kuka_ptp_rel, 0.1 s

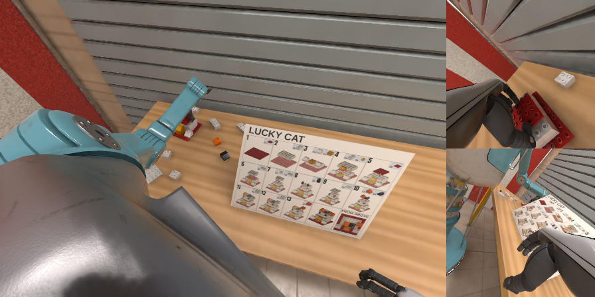R joints 3 57 -14 118 91 -62 -59, 343 -230 80, 3 17 -98, 17 97 17, 60, tips 15 10 125, 21 84 126, 4 85 125. L joints 25 35 10 78 -8 -102 85, 415 608 55, 0 0 -100, 31 -95 0, 30, tips 16 -16 109, 16 -77 109, 6 -45 63. Torso joints 299. Base. Head 45 52. Camera 124 53 587, 43 43 -79, 71 -71 0

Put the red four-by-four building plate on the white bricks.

L: PTP_REL {A1 0.11, A2 -0.14, A3 -0.13, A4 -0.20, A5 -0.10, A6 0.12, A7 0.12}
L: GRIP(14.1)
